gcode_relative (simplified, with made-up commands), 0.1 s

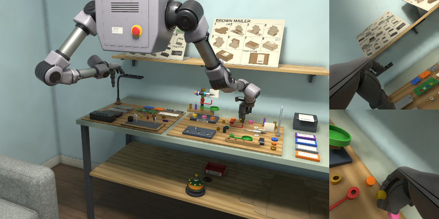R 577 -413 812, 0 0 -100, 94 34 0, 21, tips 15 28 124, 22 65 125, 5 64 125, -11 40 60, -27 38 54. L 339 310 1030, 50 0 -86, -86 0 -50, 96, tips 15 12 123, 26 -105 124, 5 -106 125, -16 -106 122, -40 -102 103. Base. Camera -1104 -601 1377, 88 37 -30, 39 -92 2

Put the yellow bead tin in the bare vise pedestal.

T1 G91 G1 X0.0 Y0.0 Z4.0 A0.0 B0.0 C0.0 S6.4
T1 M100 (ring) 0.0 0.5 -1.0
